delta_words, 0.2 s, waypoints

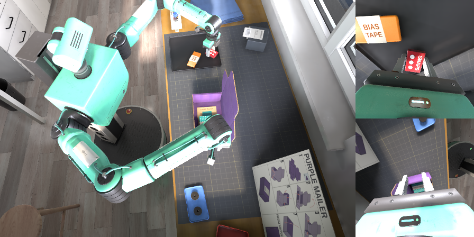R 72 880 273, -1 100 1, -100 -1 6, 38. L 116 1082 944, -1 100 0, 61 0 79, 47. Base. Camera 1101, -7 90 42, 100 8 0

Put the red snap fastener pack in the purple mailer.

R near 1 cw 1 L down 1 away 1 tipaway 0 close 5 B500500500
